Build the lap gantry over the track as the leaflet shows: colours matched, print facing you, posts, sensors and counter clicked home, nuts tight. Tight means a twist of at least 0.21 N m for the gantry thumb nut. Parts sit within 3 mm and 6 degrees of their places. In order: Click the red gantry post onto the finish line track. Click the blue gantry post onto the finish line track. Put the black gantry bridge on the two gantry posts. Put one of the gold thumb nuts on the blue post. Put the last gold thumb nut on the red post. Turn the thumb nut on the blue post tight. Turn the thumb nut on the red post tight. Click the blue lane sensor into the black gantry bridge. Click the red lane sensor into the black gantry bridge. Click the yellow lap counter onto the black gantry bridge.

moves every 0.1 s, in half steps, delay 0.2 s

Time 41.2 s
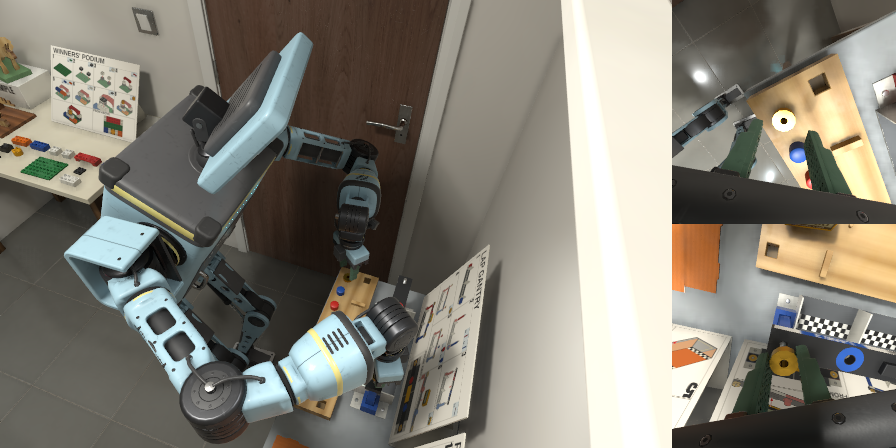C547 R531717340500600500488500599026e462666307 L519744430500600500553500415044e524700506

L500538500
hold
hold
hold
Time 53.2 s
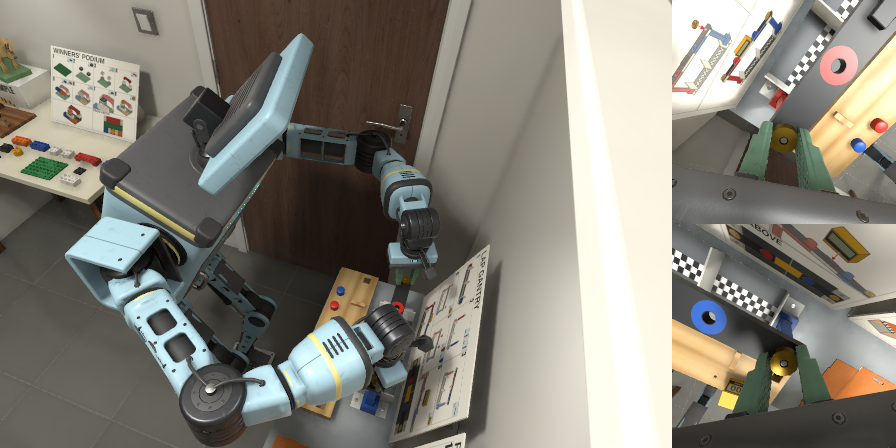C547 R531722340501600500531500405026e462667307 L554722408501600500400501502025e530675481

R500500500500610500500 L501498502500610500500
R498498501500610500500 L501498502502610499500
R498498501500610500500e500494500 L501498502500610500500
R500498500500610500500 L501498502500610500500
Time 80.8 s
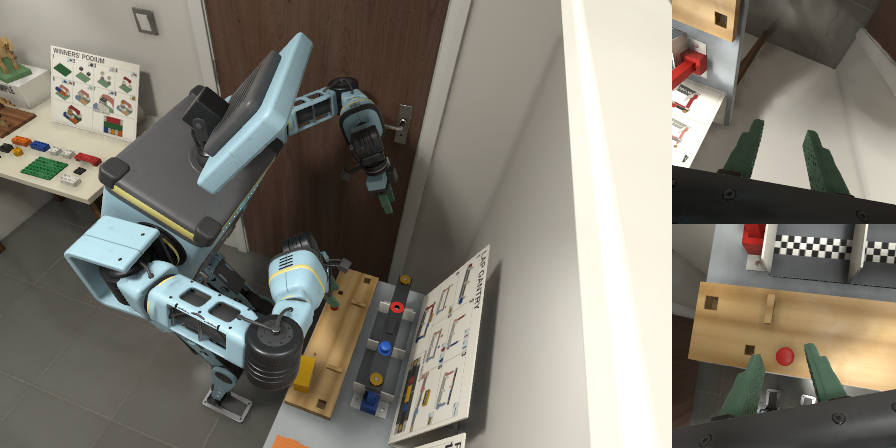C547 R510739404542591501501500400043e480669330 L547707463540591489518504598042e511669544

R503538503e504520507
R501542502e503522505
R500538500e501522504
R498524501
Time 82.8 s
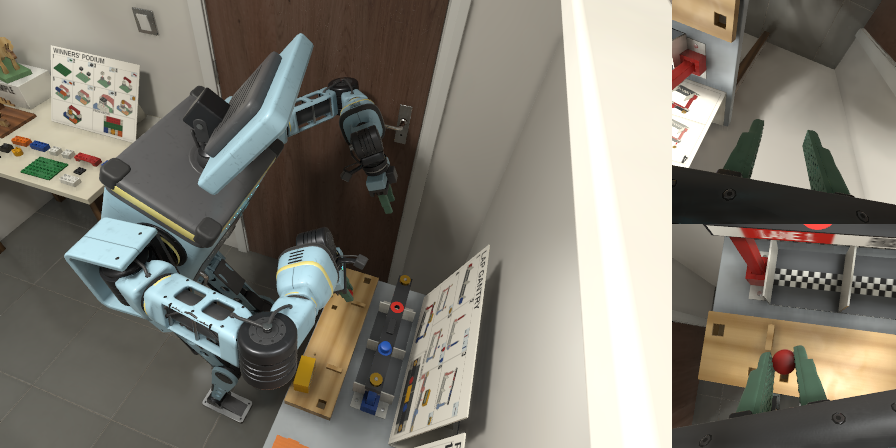C547 R521729400542591501501500400022e479664328 L547707463540591489518504598042e511669544

R583438463
R581452464
R572478468
R557508474
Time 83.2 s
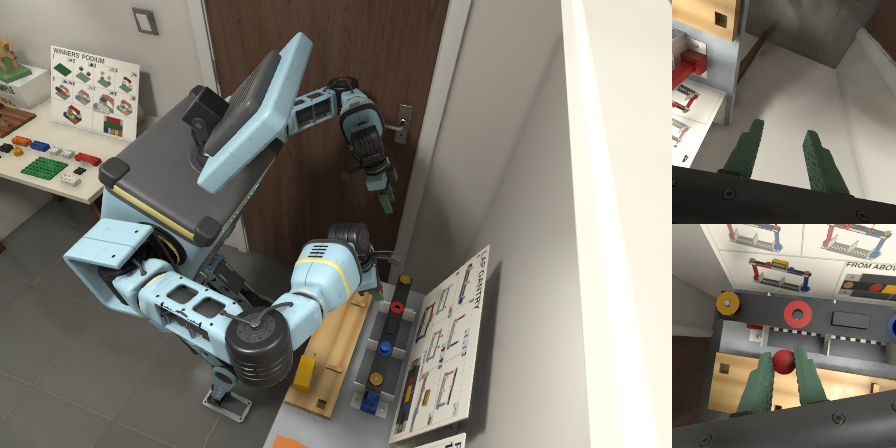C547 R538715392541591501501501400022e477657326 L547707463540591489518504598042e511669544

R531514486
hold
R500500500
hold
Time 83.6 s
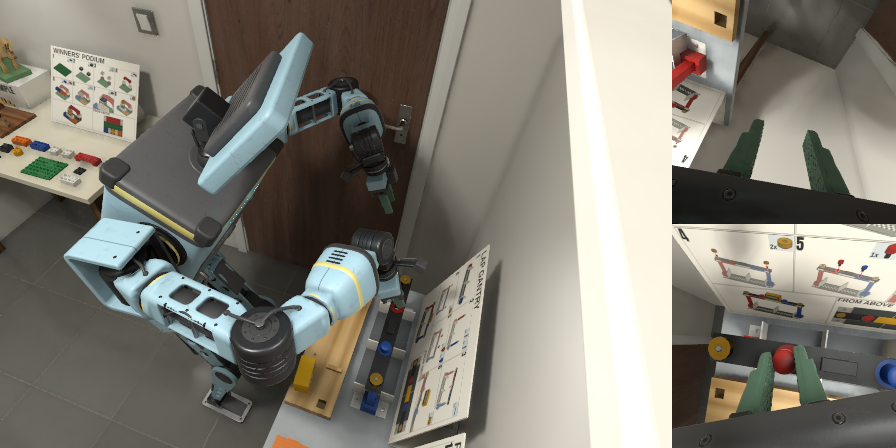C547 R548715387541591501501501400022e478659327 L547708463539591489518504598042e511669544

hold
R499504498
R498506499
R498510499
R500514500
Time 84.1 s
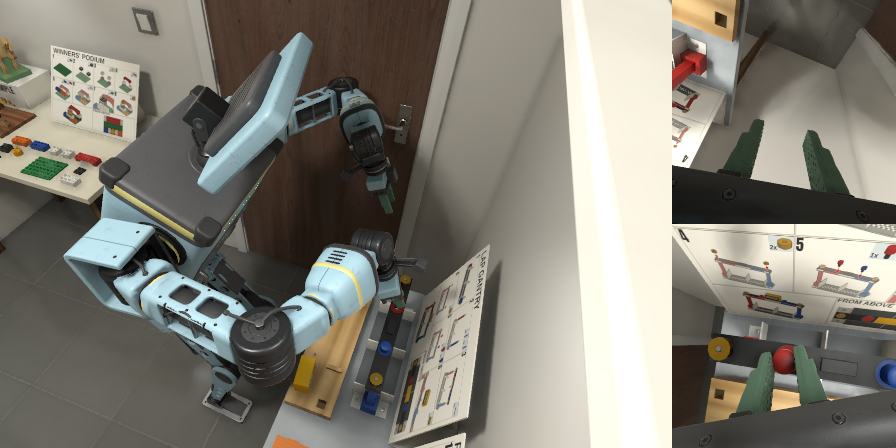C547 R548715387542591501501500400022e478659327 L547707463540591489518504598042e511669544

R500518500
R500520500
hold
R500504500
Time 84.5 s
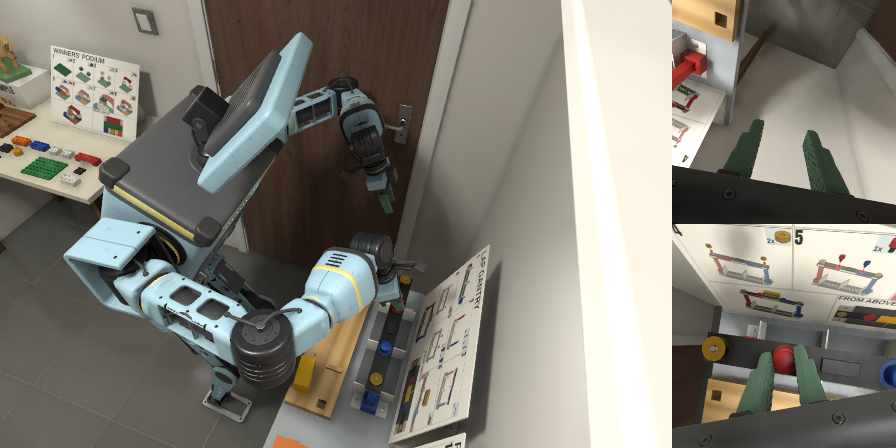C547 R548718387542591501501501400022e478660327 L547707463540591489518504598042e511669544

hold
hold
R500510500
R500518500
R500522500
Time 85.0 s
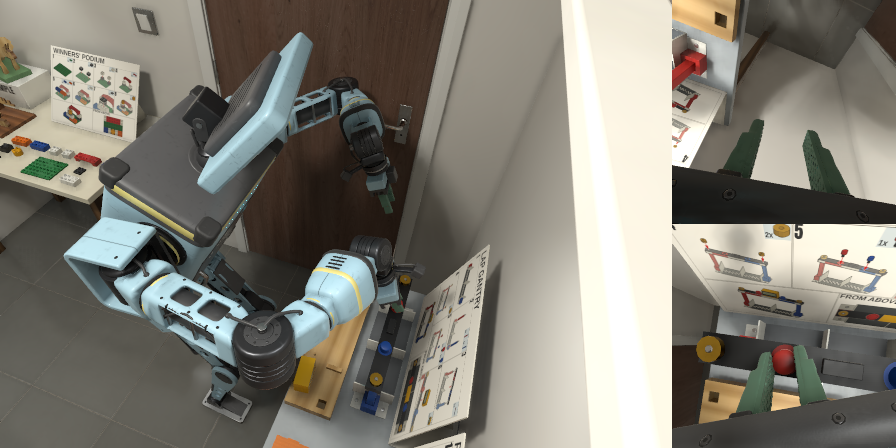C547 R548720387542591501501500400022e478661327 L547707463540591489518504598042e511669544

R498530501
R498530501
R498526501
R498512501e501496502
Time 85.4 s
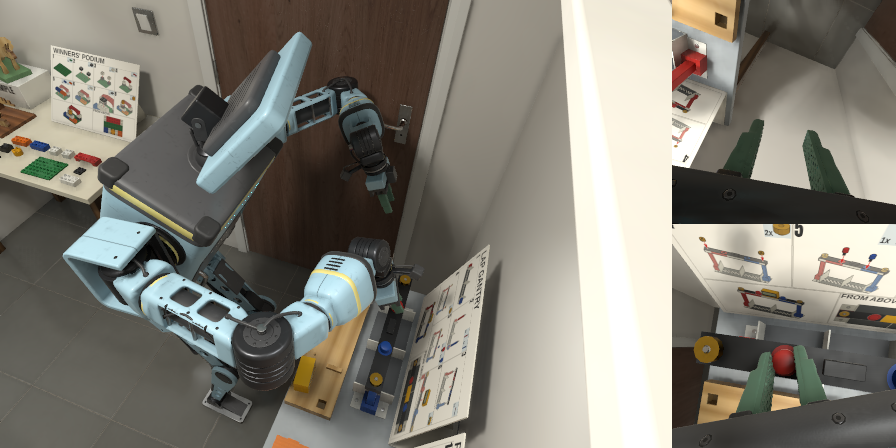C547 R548721387543590501501500400022e478662327 L546707463540591489518504598042e511669544

R498498501
R498494501
hold
hold
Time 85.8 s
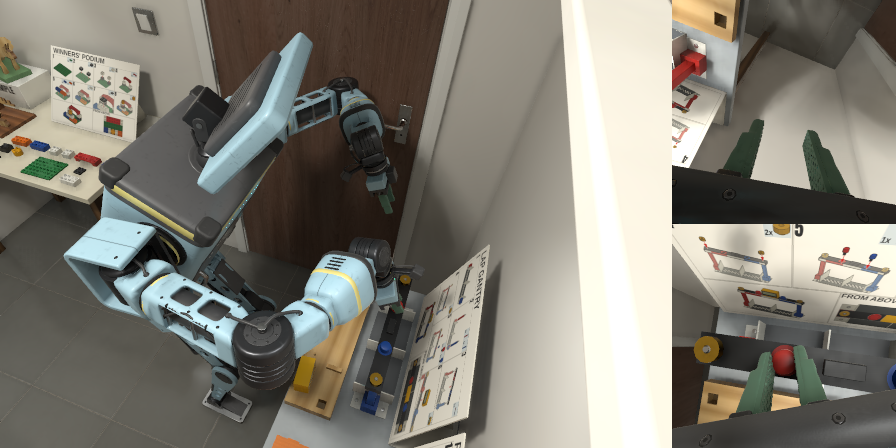C547 R548721387542591501501501400022e478661327 L547708463539591489518504598042e511669544

hold
R498494501500500500521
hold
hold
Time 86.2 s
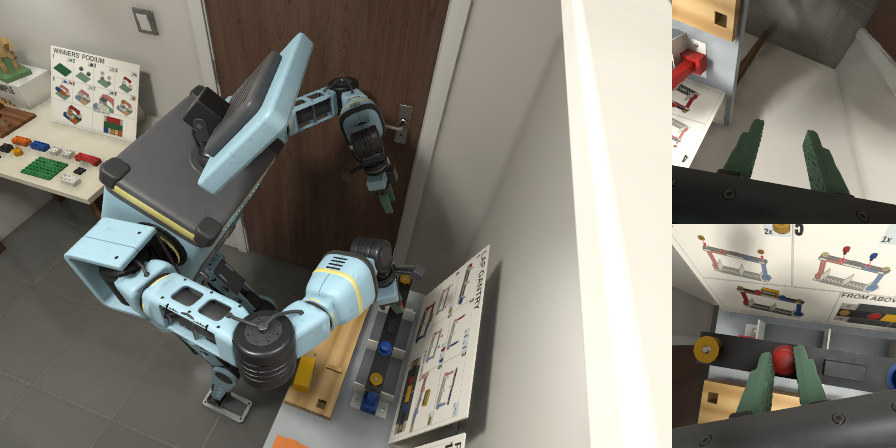C547 R548721387542591501501501400022e478661327 L547707463540591489518504598042e511669544

hold
R499498498
R489476499498496501500
R477458498494486502500
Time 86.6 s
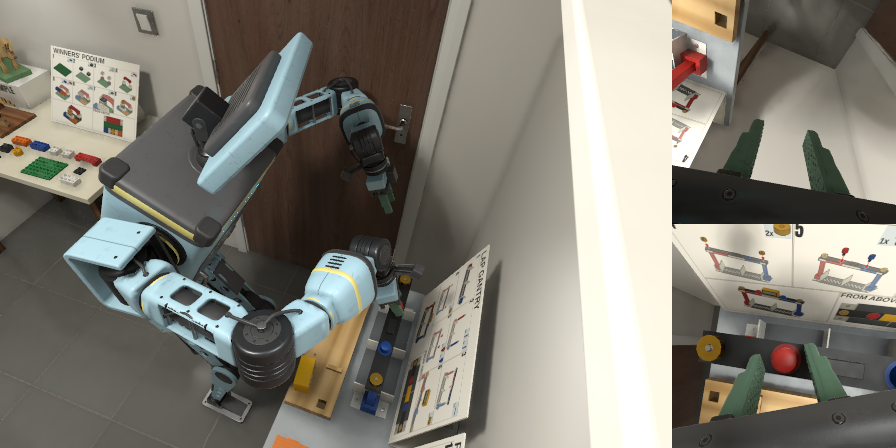C547 R548720387542591501501501400043e478661327 L547707463540591489518504598042e511669544

R462472487483462507500
R452498475474440511500
R450512468472430512500
R452516465472428512500e475490467
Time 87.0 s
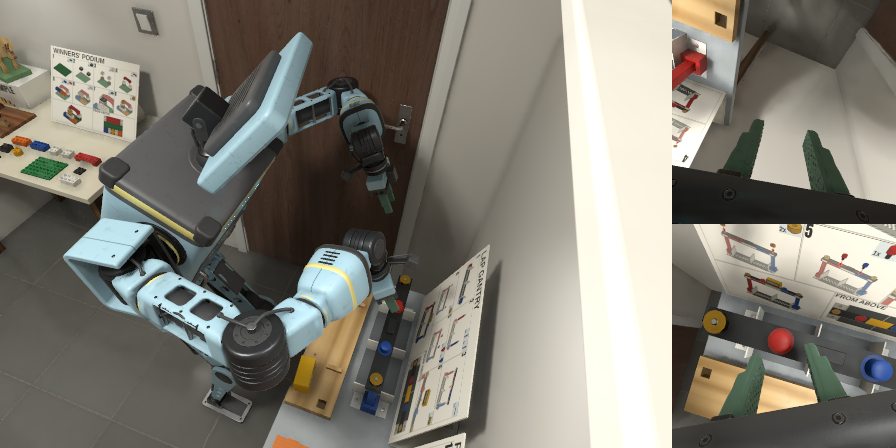C547 R542715386539592501522492403043e476657325 L547707463540591489518504598042e511669544

R450518468474426511500
R450516468476426511500
R450516468478426512500
R450514468478426512500
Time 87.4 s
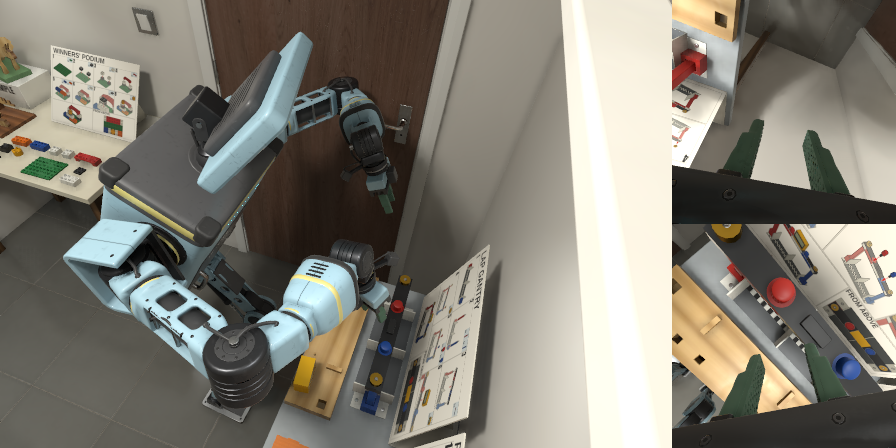C547 R531718378531595501570478432043e470655317 L547707463540591489518504598042e511669544

R450516468480424511500e474500472
R450516468482424511500e472500472
R450516468485424512500e472502472
R450516468485424512500e472504472
